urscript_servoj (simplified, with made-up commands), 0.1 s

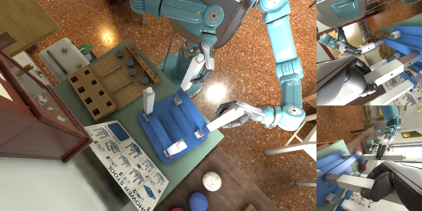R joints 99 -3 -85 100 40 -87 27, 481 116 1088, 58 -32 -75, 49 87 0, 26, tips 15 26 124, 20 66 125, 4 67 125. L joints 52 50 -20 76 119 -77 -139, 588 301 1084, 80 -48 -37, 51 86 0, 26, tips 15 -27 124, 20 -67 125, 4 -68 125. Torso joints 311. Base. Camera 873 133 1732, -31 -10 -95, -50 86 7
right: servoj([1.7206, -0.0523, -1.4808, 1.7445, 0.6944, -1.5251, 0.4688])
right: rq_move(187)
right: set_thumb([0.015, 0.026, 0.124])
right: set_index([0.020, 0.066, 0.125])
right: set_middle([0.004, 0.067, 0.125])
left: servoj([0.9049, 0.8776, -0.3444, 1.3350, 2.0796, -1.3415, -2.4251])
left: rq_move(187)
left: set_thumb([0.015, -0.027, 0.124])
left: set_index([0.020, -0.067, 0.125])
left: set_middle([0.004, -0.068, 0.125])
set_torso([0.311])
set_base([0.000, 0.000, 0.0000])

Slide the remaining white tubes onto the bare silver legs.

right: servoj([1.7264, -0.0507, -1.5072, 1.7463, 0.6944, -1.5087, 0.4902])
right: rq_move(226)
right: set_thumb([0.017, 0.051, 0.116])
right: set_index([0.020, 0.049, 0.120])
right: set_middle([0.005, 0.058, 0.122])
left: servoj([0.8917, 0.8745, -0.3433, 1.3311, 2.0794, -1.3379, -2.4402])
left: rq_move(227)
left: set_thumb([0.017, -0.048, 0.117])
left: set_index([0.020, -0.053, 0.121])
left: set_middle([0.004, -0.059, 0.121])
